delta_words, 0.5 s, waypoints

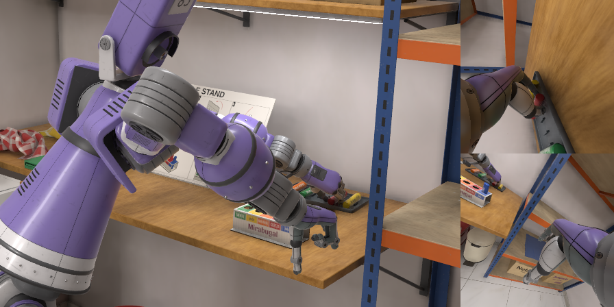R 181 583 1378, 19 97 16, 75 -25 62, 61, tips 15 -5 125, 15 98 125, 6 44 74, -10 40 66. L 302 688 2017, 37 71 60, -85 0 52, 14, tips 15 -26 124, 15 -68 126, 6 -43 74, -10 -40 66. Base. Camera 1561, 1 27 96, 100 -2 0

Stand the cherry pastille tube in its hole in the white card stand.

R down 1 tipaway 0 open 1t500500500i500500500m500500499r500500500 L right 0 close 14t501493499i501511498m500500500r500500500 B500500500
